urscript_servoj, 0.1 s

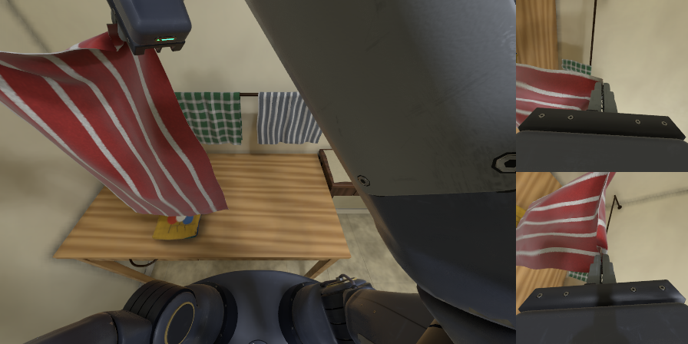R joints -104 30 -67 50 15 70 -84, 322 164 1556, 61 61 -50, 41 29 86, 2. L joints -13 -23 -12 59 -17 76 74, 317 456 1555, 90 8 -42, 42 4 91, 2. Torso joints 586. Base. Head 0 49. Camera 48 2 1597, 66 0 -75, 0 -100 0
servoj([-1.8202, 0.5265, -1.1703, 0.8645, 0.2543, 1.2143, -1.4746]) # right
rq_move(251) # right
servoj([-0.2309, -0.4027, -0.2108, 1.0236, -0.2986, 1.3211, 1.2992]) # left
rq_move(251) # left
set_torso([0.586])
set_base([0.000, 0.000, 0.0000])
set_head([0.0002, 0.8512])

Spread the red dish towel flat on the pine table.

servoj([-1.8322, 0.5156, -1.1811, 0.8756, 0.2418, 1.2213, -1.4659]) # right
rq_move(255) # right
servoj([-0.2364, -0.3946, -0.2056, 1.0316, -0.2917, 1.3126, 1.3020]) # left
rq_move(255) # left
set_head([-0.0019, 0.8506])
